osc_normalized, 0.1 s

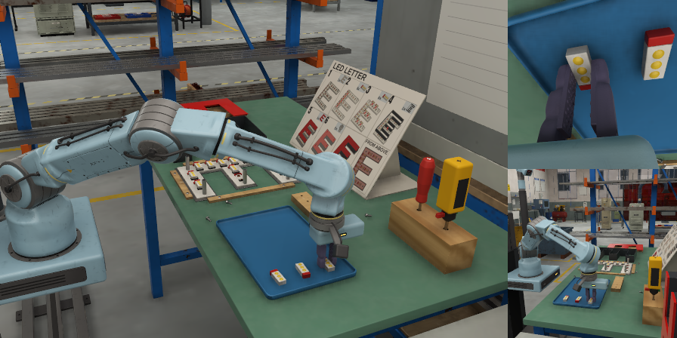R 589 -419 19, 1 0 -100, -100 2 -1, 14. Base. Camera 124 -1144 622, 35 83 -42, 92 -39 1

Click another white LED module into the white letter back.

[-0.002, 0.004, 0.087, 0.000, 0.000, 0.000, 1.00, 0.000, 0.000, 0.000]
